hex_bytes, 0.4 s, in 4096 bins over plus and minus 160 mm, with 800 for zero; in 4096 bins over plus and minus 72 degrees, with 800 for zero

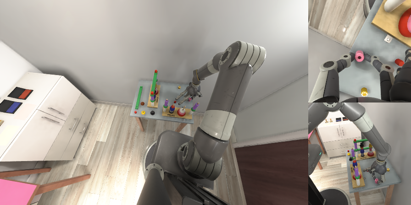R 340 835 499, 4 99 -13, -95 0 -31, 24, tips 0 -25 176, 30 125 157, 0 22 179, -30 125 157. Camera 871, 0 88 48, 100 0 0

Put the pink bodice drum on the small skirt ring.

8077FE7BC800800800F3A80084D7D08007A385180076F7B78007A884C
